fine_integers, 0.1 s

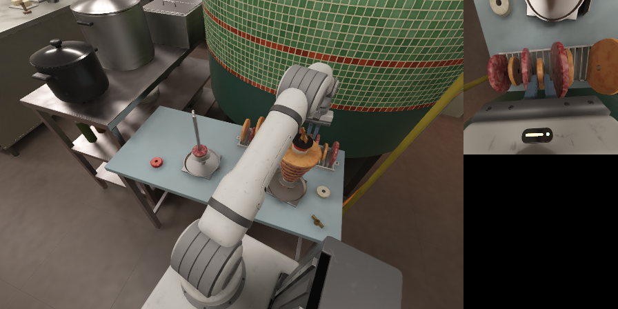R -21 -666 911, -7 13 -99, 99 16 -5, 13. Base. Head -61 50. Camera -40 83 1587, 31 -56 -77, -88 -48 0
-2050,-66617,91083,-19545,-22833,-760,1303,0,0,0,-10656,8813

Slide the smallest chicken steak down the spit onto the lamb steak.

-1596,-66242,97005,-19532,-22826,-857,1103,2,0,-4,-10640,8813
